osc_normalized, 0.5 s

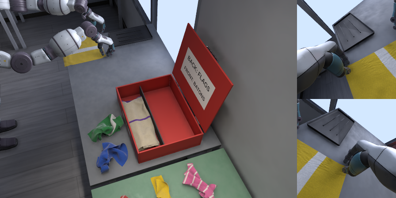R 1009 -130 24, -15 0 -99, 99 1 -15, 14, tips 21 41 154, 30 75 155, 6 75 154. L 1007 120 24, -16 1 -99, -99 0 16, 14, tips 21 -41 154, 30 -75 155, 6 -75 155. Base. Camera 844 -1557 1254, 20 59 -78, 95 -32 0

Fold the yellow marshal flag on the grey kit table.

[-0.038, -0.003, 0.193, -0.007, -0.245, 0.000, 0.60, 0.000, -0.029, 0.000, 0.000, 0.028, 0.001, 0.000, 0.032, 0.000, -0.036, 0.001, 0.187, -0.006, -0.249, 0.001, 0.60, 0.001, 0.032, 0.000, 0.000, -0.029, -0.003, 0.000, -0.028, 0.000, 0.000, 0.000, 0.000]
